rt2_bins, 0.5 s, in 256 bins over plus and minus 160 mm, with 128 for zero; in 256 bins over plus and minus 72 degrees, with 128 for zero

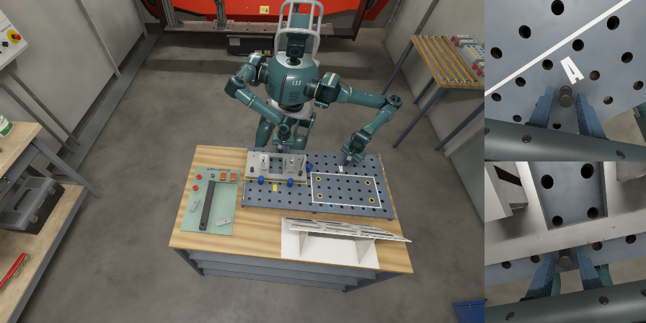R 340 103 883, 0 0 -100, 38 -93 0, 33. L 255 447 883, 0 0 -100, -39 -92 0, 33. Base. Camera 1129 314 1915, -49 -29 -82, -48 88 -3

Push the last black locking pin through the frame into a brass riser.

0 128 128 126 128 128 128 255 128 128 127 128 128 128 255 128 128 128
